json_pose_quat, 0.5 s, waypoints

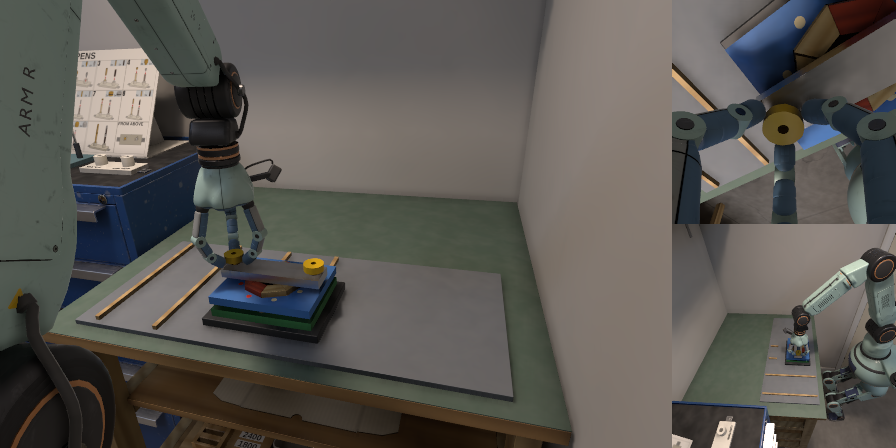R 397 84 102, -1 1 -100, -90 -45 1, 32, tips 0 -25 146, 21 12 146, -20 12 146. Base. Camera -138 -256 417, 87 27 -41, 28 -96 -4
{"arm": {"position": [0.397, 0.084, 0.102], "rotation": [0.000, 0.850, -0.526, -0.006], "gripper": 0.032, "thumb": [0.000, -0.025, 0.146], "index": [0.021, 0.012, 0.146], "middle": [-0.020, 0.012, 0.146]}, "base": [0.000, 0.000, 0.000]}

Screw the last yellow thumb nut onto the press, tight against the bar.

{"arm": {"rotation": [0.002, 0.920, -0.391, -0.006], "gripper": 0.037, "thumb": [0.000, -0.027, 0.146], "index": [0.023, 0.013, 0.146], "middle": [-0.022, 0.013, 0.146]}}
